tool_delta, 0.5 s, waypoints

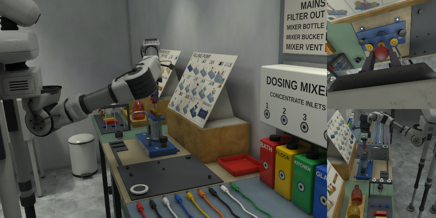R -53 265 1365, 0 100 0, 31 0 -95, 38. Base. Camera 485, -1 23 97, 100 5 0

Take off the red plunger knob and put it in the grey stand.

R500500475500499500463 B500500500
